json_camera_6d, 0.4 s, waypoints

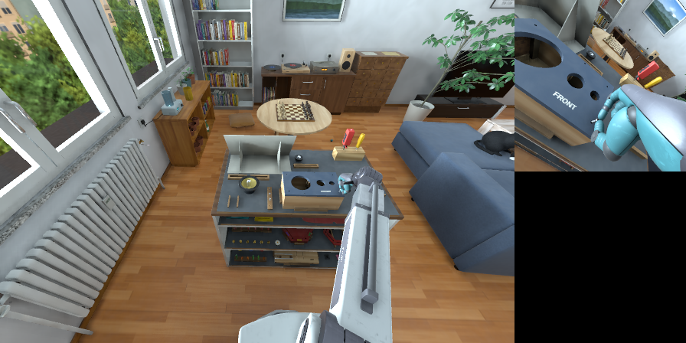R 423 94 951, 1 74 67, 3 -67 74, 0, tips 17 38 105, 20 54 103, 6 33 72, -8 29 66, -17 31 58. Base. Camera 879, 0 -73 -69
{"arm": {"position": [0.423, 0.094, 0.951], "rotation": [-1.000, -0.014, 0.027, 0.030, -0.674, 0.738], "gripper": 0.000, "thumb": [0.017, 0.038, 0.105], "index": [0.020, 0.054, 0.103], "middle": [0.006, 0.033, 0.072], "ring": [-0.008, 0.029, 0.066], "little": [-0.017, 0.031, 0.058]}, "base": [0.000, 0.000, 0.000]}

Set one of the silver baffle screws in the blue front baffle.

{"arm": {"position": [0.423, 0.097, 0.955], "rotation": [-1.000, -0.014, 0.028, 0.030, -0.675, 0.737], "gripper": 0.000, "thumb": [0.018, 0.043, 0.102], "index": [0.021, 0.051, 0.101], "middle": [0.006, 0.033, 0.073], "ring": [-0.008, 0.029, 0.064], "little": [-0.016, 0.031, 0.059]}, "base": [0.000, 0.000, 0.000]}
